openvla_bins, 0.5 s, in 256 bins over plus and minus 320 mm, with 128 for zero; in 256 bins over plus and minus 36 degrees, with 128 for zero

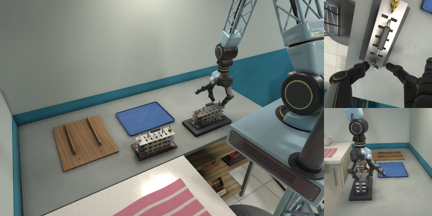R 311 -43 1223, 0 83 55, -71 -39 58, 44, tips 0 -35 176, 30 125 157, 0 32 178, -30 122 159. Base. Camera 1590, 1 -83 -56

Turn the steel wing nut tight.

115 123 135 128 128 128 72 128 128 128 128 128 128 128 128 128 128 128 128 128 128 128
